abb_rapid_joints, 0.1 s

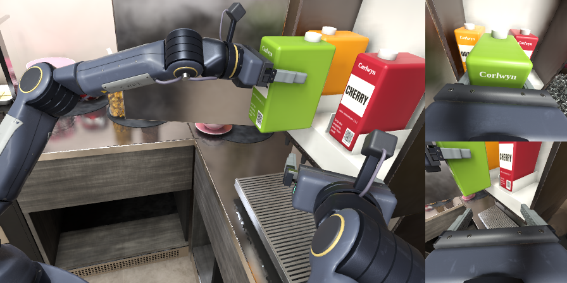R joints -33 -41 -29 109 -18 37 -23, 381 -374 414, 94 19 -29, 20 -98 0, 110. L joints -20 50 66 61 86 -40 -140, 556 -237 499, 70 -70 -15, -71 -71 -1, 78. Torso joints 535. Camera -23 -356 688, 75 36 -56, 48 -87 8
T_ROB_R: MoveAbsJ [-32.8,-41.2,-29.0,108.7,-18.2,37.4,-22.5], vmax, fine, tool0;
T_ROB_R: g_MoveTo 110.0;
T_ROB_L: MoveAbsJ [-19.5,49.8,65.8,61.1,85.7,-39.5,-139.7], vmax, fine, tool0;
T_ROB_L: g_MoveTo 77.9;
Set_torso [534.8];

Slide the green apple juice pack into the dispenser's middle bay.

T_ROB_R: MoveAbsJ [-32.8,-41.3,-29.1,108.8,-18.2,37.4,-22.5], vmax, fine, tool0;
T_ROB_L: MoveAbsJ [-22.5,52.8,64.9,55.3,85.0,-38.7,-142.1], vmax, fine, tool0;
T_ROB_L: g_MoveTo 67.9;
